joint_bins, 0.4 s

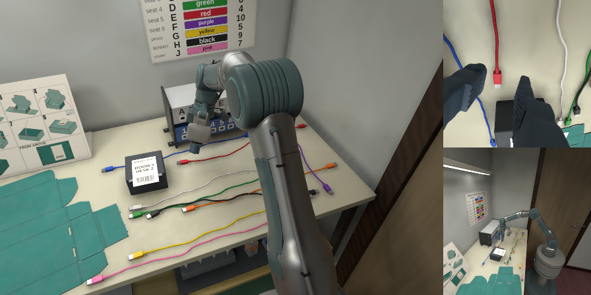R joints -4 35 84 18 67 -78, 621 115 85, -10 28 -96, -96 24 17, 38. Torso joints 35. Base. Camera -94 175 724, 73 -15 -67, -22 -97 -2

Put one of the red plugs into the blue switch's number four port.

122 149 101 129 146 98 107 128 128 128 128
